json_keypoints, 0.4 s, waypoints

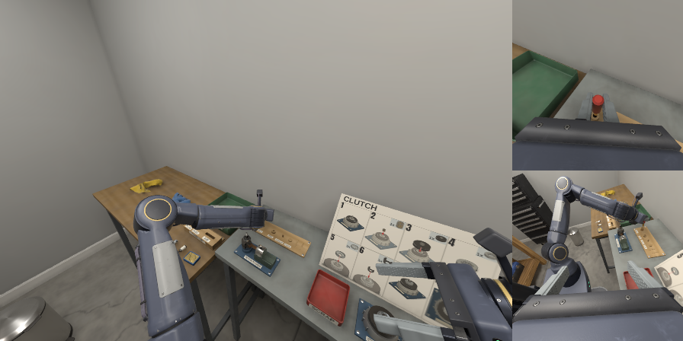R 310 -57 1226, -3 84 -54, 98 -8 -17, 110. L 622 351 994, 77 26 -58, 32 -95 0, 17. Base. Camera 51 48 1554, 76 46 -46, 52 -86 0
{"right": {"points": [313.3, -157.9, 1291.1, 246.2, -52.1, 1236.9, 374.0, -62.3, 1214.9]}, "left": {"points": [529.5, 320.0, 1064.0, 627.8, 334.0, 994.1, 615.9, 368.9, 994.1]}, "base": [0.0, 0.0, 0.000]}

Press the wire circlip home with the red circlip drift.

{"right": {"points": [313.3, -158.1, 1291.0, 246.2, -52.3, 1236.9, 373.9, -62.4, 1215.0]}, "left": {"points": [536.8, 323.4, 1057.6, 633.0, 345.4, 988.5, 626.4, 364.8, 988.5]}, "base": [0.0, 0.1, 0.000]}
